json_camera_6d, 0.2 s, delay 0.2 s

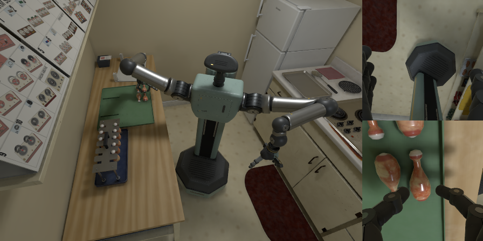R -309 -255 1609, 3 68 73, 99 -13 8, 35, tips 0 -27 145, 23 103 129, 0 25 146, -23 102 129. L 475 250 1100, -1 68 74, -97 17 -17, 126, tips 0 76 145, 23 -74 147, 0 -74 147, -23 -74 147. Base. Camera 1106, 1 -68 -74
{"right": {"position": [-0.309, -0.255, 1.609], "rotation": [-0.154, -0.718, 0.679, 0.987, -0.134, 0.083], "gripper": 0.035, "thumb": [0.000, -0.027, 0.145], "index": [0.023, 0.103, 0.129], "middle": [0.000, 0.025, 0.146], "ring": [-0.023, 0.102, 0.129]}, "left": {"position": [0.475, 0.250, 1.100], "rotation": [0.243, 0.715, -0.655, -0.970, 0.173, -0.171], "gripper": 0.126, "thumb": [0.000, 0.076, 0.145], "index": [0.023, -0.074, 0.147], "middle": [0.000, -0.074, 0.147], "ring": [-0.023, -0.074, 0.147]}, "base": [0.000, 0.000, 0.000]}

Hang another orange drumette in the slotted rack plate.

{"right": {"position": [-0.309, -0.253, 1.604], "rotation": [-0.155, -0.720, 0.676, 0.987, -0.134, 0.083], "gripper": 0.035, "thumb": [0.000, -0.027, 0.145], "index": [0.023, 0.103, 0.129], "middle": [0.000, 0.025, 0.146], "ring": [-0.023, 0.102, 0.130]}, "left": {"position": [0.476, 0.254, 1.098], "rotation": [0.244, 0.718, -0.652, -0.970, 0.174, -0.171], "gripper": 0.126, "thumb": [0.000, 0.076, 0.145], "index": [0.023, -0.074, 0.147], "middle": [0.000, -0.074, 0.147], "ring": [-0.023, -0.074, 0.147]}, "base": [-0.018, -0.009, -0.001]}
